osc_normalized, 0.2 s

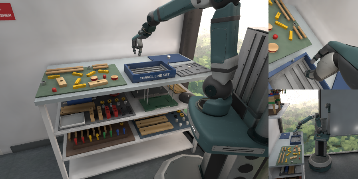R 422 -364 164, 1 0 -100, 68 -74 0, 14, tips 15 26 125, 15 67 125, 6 44 74. Base. Camera 367 635 460, 6 -87 -49, -100 -8 1

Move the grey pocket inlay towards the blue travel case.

[-0.227, -0.199, -0.011, 0.002, 0.010, -0.148, 0.71, 0.000, 0.000, 0.000, 0.000, 0.000, 0.000, 0.000, 0.000, 0.000, 0.000, 0.000, 0.000]
